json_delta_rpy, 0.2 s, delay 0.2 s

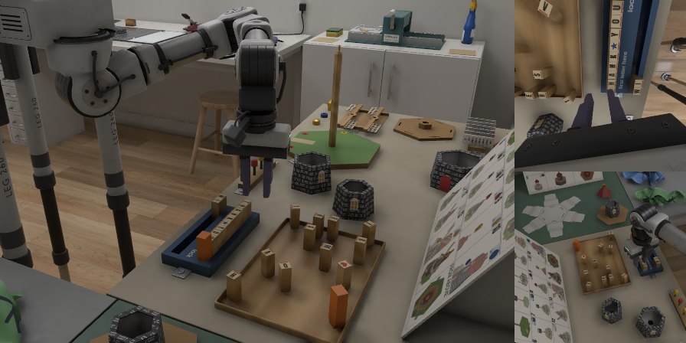R 625 -4 81, 0 0 -100, -96 -28 0, 26. Camera 987 -705 495, -41 80 -43, 89 46 0

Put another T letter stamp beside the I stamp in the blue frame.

{"arm": {"position": {"x": 21.2, "y": 7.1, "z": -5.5}, "rotation": {"roll": 0.0, "pitch": 0.0, "yaw": 4.3}}}
